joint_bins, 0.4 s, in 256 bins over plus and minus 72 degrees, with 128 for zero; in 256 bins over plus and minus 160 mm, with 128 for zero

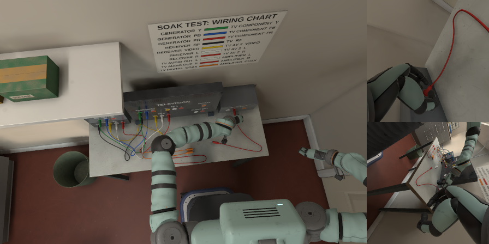R joints 67 126 -95 129 165 -24 -116, 344 -405 124, 39 -12 -91, 29 96 0, 8, tips 15 24 90, 15 54 92, 5 36 62. L joints 94 23 -94 82 63 -39 26, 546 -113 59, 40 8 -91, -19 98 0, 8, tips 16 -25 90, 15 -54 91, 6 -37 58. Torso joints 200. Base. Camera 224 171 1218, 28 -3 -96, -11 -99 0

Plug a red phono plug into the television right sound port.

128 128 128 128 128 128 128 26 128 128 128 128 128 128 128 128 128 121 130 134 145 112 90 179 27 128 128 128 128 128 128 128 129 129 128 128 128 128
